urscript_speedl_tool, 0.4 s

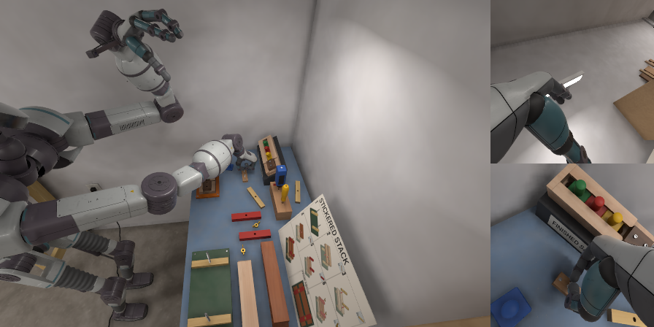R -15 931 892, -20 98 -6, 94 21 26, 0, tips 24 45 134, 28 67 136, 8 54 87. L -205 207 611, 75 54 -38, -42 83 36, 119, tips 21 14 152, 30 -130 154, 6 -130 154. Base. Camera 962, -1 70 71, 100 1 0

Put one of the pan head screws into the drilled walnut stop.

speedl(in_tool([-0.011, -0.081, -0.083, 0.05, 0.03, 0.01]), a=5) # right
rq_move(255) # right
set_thumb([0.000, 0.000, 0.000]) # right
set_index([0.000, 0.000, 0.000]) # right
set_middle([0.000, 0.000, -0.010]) # right
speedl(in_tool([0.000, 0.000, 0.000, 0.00, 0.00, 0.00]), a=5) # left
rq_move(0) # left
set_thumb([0.000, 0.000, 0.000]) # left
set_index([0.000, 0.000, 0.000]) # left
set_middle([0.000, 0.000, 0.000]) # left
set_base([0.000, 0.000, 0.000])
